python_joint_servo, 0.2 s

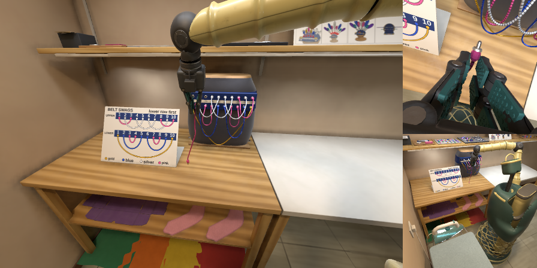R joints 156 28 55 107 -58 -76 76, 651 -71 1134, 37 -10 -92, -26 -96 0, 12. Torso joints 412. Head -9 28. Camera 140 -15 1289, 87 -14 -47, -16 -99 0
arm.servo_j([2.718, 0.482, 0.953, 1.871, -1.008, -1.322, 1.331])
arm.gripper.move(0.012)
torso.move(0.412)
head.move(-0.157, 0.490)

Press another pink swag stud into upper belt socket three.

arm.servo_j([2.690, 0.506, 0.901, 1.847, -1.118, -1.276, 1.305])
arm.gripper.move(0.000)
head.move(-0.155, 0.492)
